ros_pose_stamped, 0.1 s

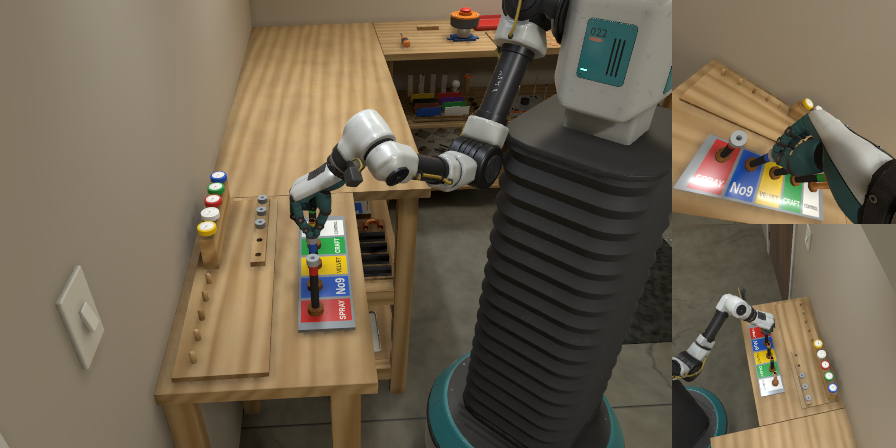R 529 -299 158, 1 -1 -100, 63 -78 1, 0, tips 15 39 125, 24 50 125, 6 50 125, -10 40 66, -21 39 60. Base. Camera 1108 364 784, -57 -59 -57, -70 71 -3
pose: {position: {x: 0.5286, y: -0.2995, z: 0.1583}, orientation: {x: 0.943, y: 0.334, z: 0.005, w: 0.005}}
gripper: {position: 0.0000}
thumb: {thumb_x: 0.0153, thumb_y: 0.0392, thumb_z: 0.1246}
index: {index_x: 0.0239, index_y: 0.0501, index_z: 0.1251}
middle: {middle_x: 0.0063, middle_y: 0.0504, middle_z: 0.1249}
ring: {ring_x: -0.0101, ring_y: 0.0404, ring_z: 0.0663}
little: {little_x: -0.0211, little_y: 0.0390, little_z: 0.0595}
base: {forward: 0.0000, left: 0.0000, turn_left: 0.000}

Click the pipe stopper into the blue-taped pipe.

pose: {position: {x: 0.5250, y: -0.2989, z: 0.1379}, orientation: {x: 0.942, y: 0.335, z: 0.000, w: 0.001}}
thumb: {thumb_x: 0.0154, thumb_y: 0.0456, thumb_z: 0.1226}
index: {index_x: 0.0230, index_y: 0.0475, index_z: 0.1244}
middle: {middle_x: 0.0064, middle_y: 0.0480, middle_z: 0.1243}
ring: {ring_x: -0.0101, ring_y: 0.0404, ring_z: 0.0638}
little: {little_x: -0.0212, little_y: 0.0390, little_z: 0.0575}
base: {forward: 0.0001, left: 0.0001, turn_left: 0.000}
